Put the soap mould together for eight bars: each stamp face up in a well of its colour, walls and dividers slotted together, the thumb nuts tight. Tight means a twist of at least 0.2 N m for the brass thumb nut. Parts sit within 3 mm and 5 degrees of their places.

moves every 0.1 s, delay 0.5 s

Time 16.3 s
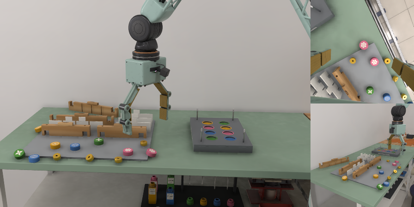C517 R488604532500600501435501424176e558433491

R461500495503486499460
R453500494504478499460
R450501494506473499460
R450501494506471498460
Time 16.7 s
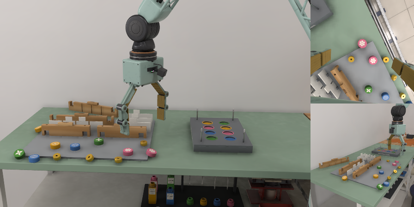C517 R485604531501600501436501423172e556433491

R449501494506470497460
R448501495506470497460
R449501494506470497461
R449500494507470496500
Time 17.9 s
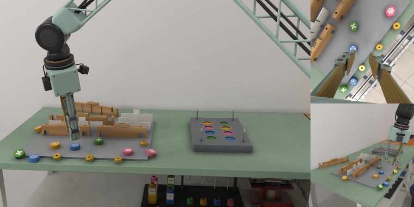C517 R423603524505597524547519414046e518458479

R453509495505478493500
R459512496505484496500
R469516498504490499500
R479518498502495501500
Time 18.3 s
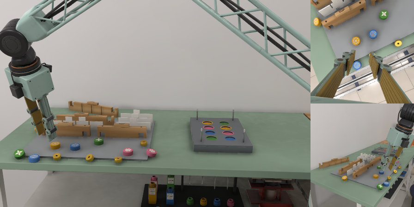C517 R400603521506594534582515445046e503473474

R489515500
R495511501
hold
R500502501
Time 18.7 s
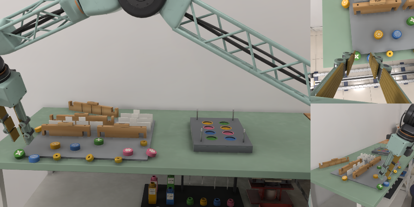C517 R381607518506591540596506472046e489493469

hold
hold
R501502500
R501506501
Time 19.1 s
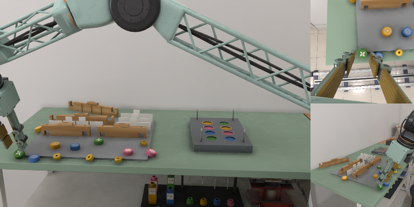C517 R377613518505591541596507474046e485501468

R501511503501500502500
R501515505
R501514505501500502500
R500513506
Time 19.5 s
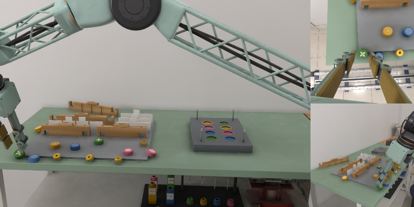C517 R377613518504591541596507475046e485500468

R500509504
R499506503
hold
hold
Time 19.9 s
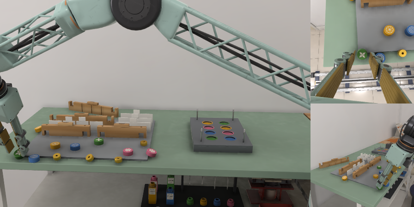C517 R378618520502591542596509475046e485500469

R500500500500500500478
hold
hold
hold
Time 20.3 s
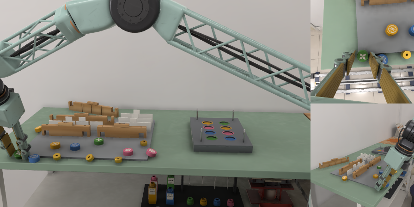C517 R377622521502590543596510475046e485502470

hold
hold
hold
hold
R500495500
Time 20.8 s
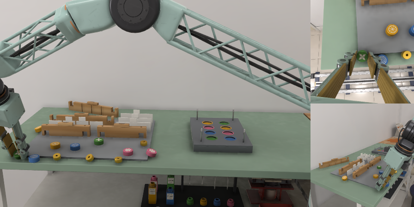C517 R377622521502590543596510475035e485502470

R501488500
R501478499
R503471500
R510462502499499500500
R519457504498499499500
R531461505497499499500
R541470507496499498500
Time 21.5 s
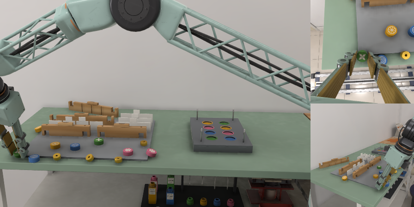C517 R378620521502590543596510475034e485500470

R548481508495499498500
R551489508495500498500
R553496509495499497500
R553499509494499497500
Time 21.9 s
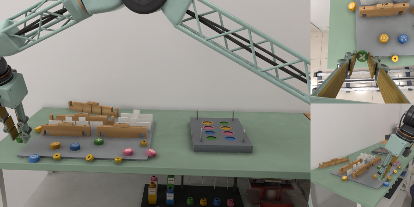C517 R382604522500591542597511476034e492488470

R553500510494499497500
R553500509494499497500
R553499509494499498500
R553499509494499498500
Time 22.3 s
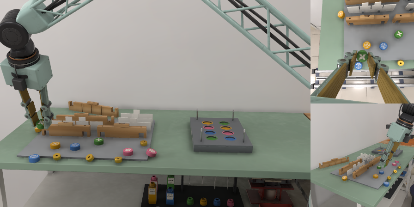C517 R402595525499593538597510478034e508467473

R553500510495499497500
R553500510495499497500
R553500509495499497500
R553500509495498498500
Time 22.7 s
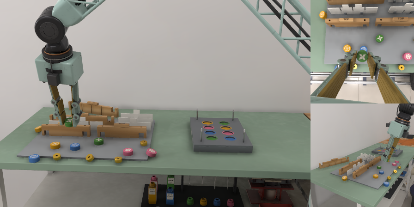C517 R425595529499595532598507481034e523453477

R553500509495498498500
R553500509495499498500
R553500509495499498500
R553500509495498497500
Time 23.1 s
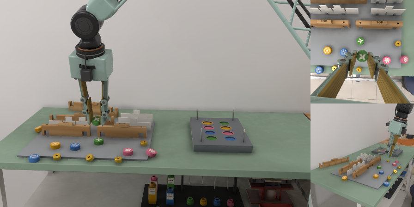C517 R448595534499597525598505483034e538442481

R553499509495498498500
R552500509495499498500
R553500510495499498500
R552500510495498498500
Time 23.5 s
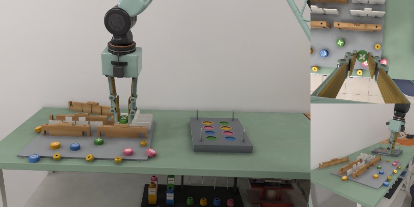C517 R471595537498598519599504486034e553434485

R553500509496498498500
R552500509496498498500
R553500509496498497500
R552501509496499497500
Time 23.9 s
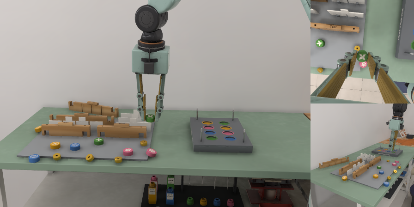C517 R494595541498599512599503489034e567427488

R551503509497499498500
R549505509
R542509508
R532514506500500497500
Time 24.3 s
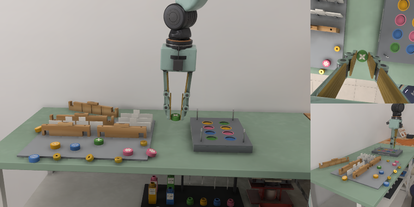C517 R517595545498600505600503492034e580423490

R519521503
R508527502
R501529501
R499526500
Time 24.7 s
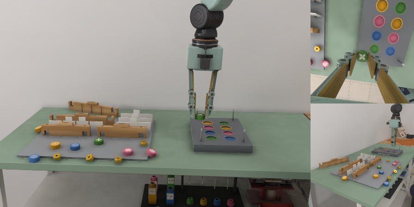C517 R540596549497600500600503494034e592420493

R499518500
R500511500
R501504500
hold
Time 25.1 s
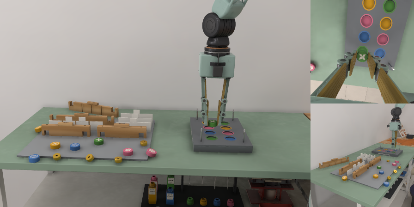C517 R549605551499600499600501494034e591423499

R500500500
hold
hold
hold
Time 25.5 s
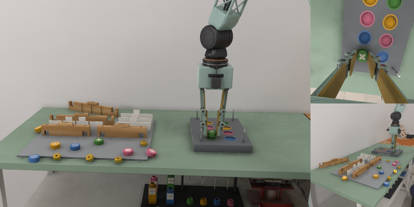C517 R549613551500600500600500494034e585426505

hold
R499501499
R499502499
R499503500
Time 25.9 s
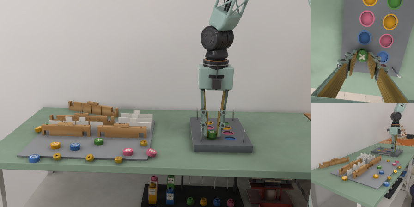C517 R549614551500600500600500494034e585426505

R500504500
R500504500
R500504500
R500504500
R500503500
R500500500
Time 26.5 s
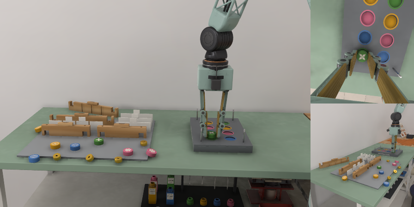C517 R549614551500600500600500494034e585427506

hold
hold
hold
hold
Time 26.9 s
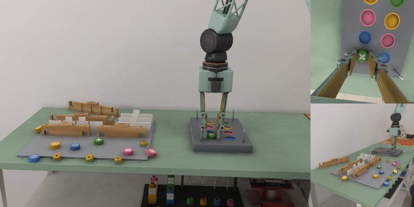C517 R549616551500600500600500494034e584427507

hold
R499500500500499500510
R499500500500499500509
hold
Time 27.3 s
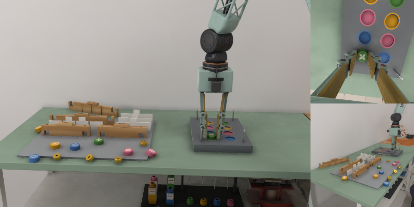C517 R549616551500600500600500494034e584427507

hold
hold
hold
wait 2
R500495500
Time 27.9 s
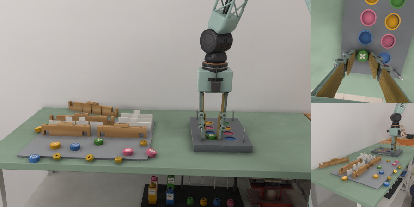C517 R549616551500600500600500495045e584428507

R500489500
R501481500
R500476500
R500472499
R498472499500500500510
R489477498
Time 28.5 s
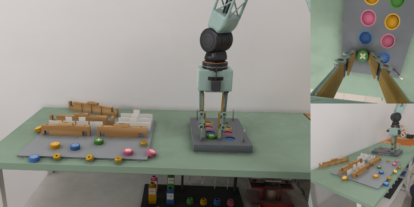C517 R549614551500600500600500495044e584427507

R479483494
R466489490
R457492487
R451497486
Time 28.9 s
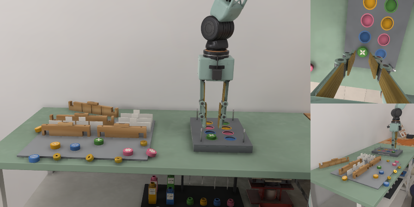C517 R549604551500600500600500495044e590423499

R450499485
R450500485499501501500
R450500485
R449501485
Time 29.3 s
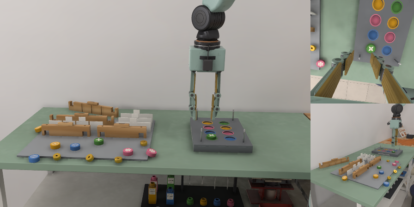C517 R538596547500600501600500494054e590421492

R450501485
R450502485
R451503485
R451508486
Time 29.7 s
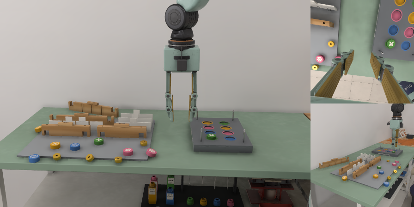C517 R516595541502600501600498494054e579423491

R453513486
R459520488
R469524491
R480526495
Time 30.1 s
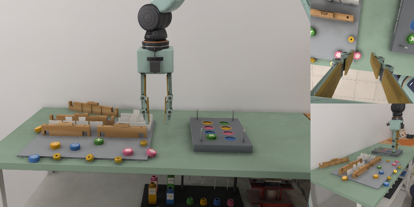C517 R495596534502600501600498493054e566428489

R489524497500500503500
R496517499
R499511500
R500505500
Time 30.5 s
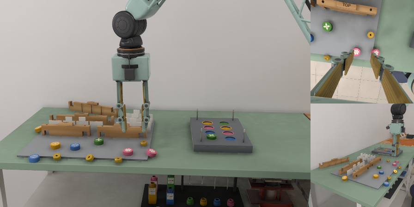C517 R476602529502600501600498494054e552435489

hold
hold
hold
R500505500
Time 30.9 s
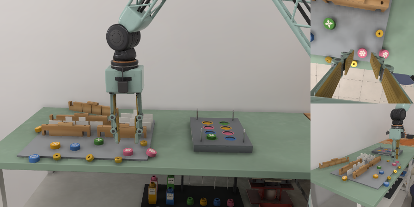C517 R472611527501600500600499494054e544440491

R500510499
R500516499
R500518499
R500516500
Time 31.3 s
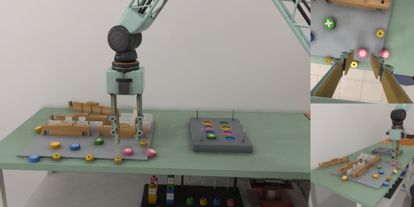C517 R472611527500600500600500494054e544441491

R500510500
hold
R500501500
hold
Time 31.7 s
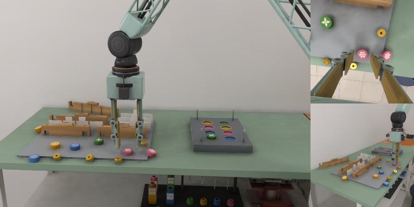C517 R472616527500600500600500494054e542442492

R500500500500500500470
hold
hold
hold
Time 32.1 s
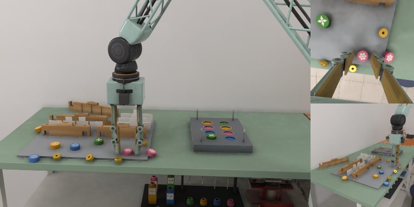C517 R472620527500600500600500494054e539445494

hold
hold
hold
hold
R500495500
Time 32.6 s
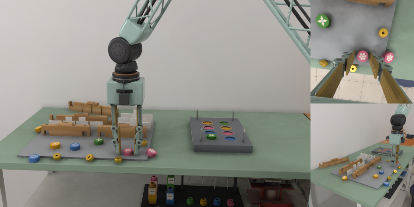C517 R472620527500600500600500494042e539445494

R500488500
R501478500
R502471501
R508463505
R515460511
R526465517
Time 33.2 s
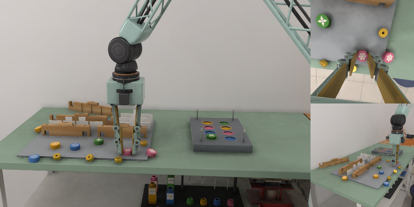C517 R472620527500600500600500494034e540444493

R535474523
R541483527
R545491529
R546497531
